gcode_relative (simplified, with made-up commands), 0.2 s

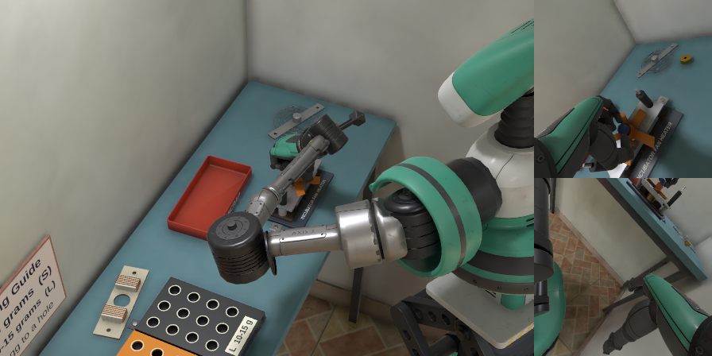R 262 -200 693, 0 0 -100, 70 71 0, 96, tips 15 -12 123, 21 106 124, 4 106 125, -12 107 122, -28 104 102. L 472 147 869, 1 0 -100, -100 -9 -1, 12, tips 17 -28 106, 17 -66 107, 6 -44 74, -10 -40 66, -22 -39 60. Base. Camera -554 938 2123, 59 -41 -70, -57 -82 0

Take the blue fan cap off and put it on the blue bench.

T2 G91 G1 X0.0 Y0.0 Z0.0 A0.0 B0.0 C0.0 S5.0
T2 M100 (thumb) 0.1 -2.5 0.0
T2 M100 (index) 0.0 2.5 0.0
